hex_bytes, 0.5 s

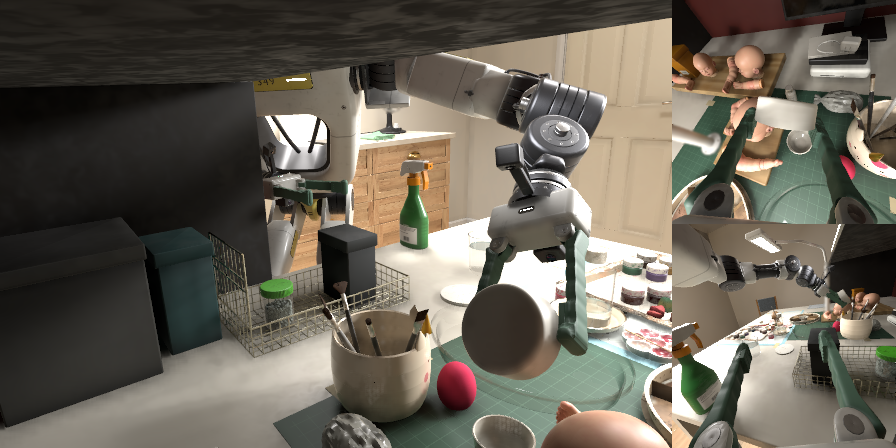R -33 196 968, 77 1 -64, -64 0 -77, 106. L 168 230 388, -38 60 -71, -65 37 67, 82. Camera 377, -1 27 96, 100 5 0

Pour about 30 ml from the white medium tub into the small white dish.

8008008008008008002478077FE8047FA80A800708
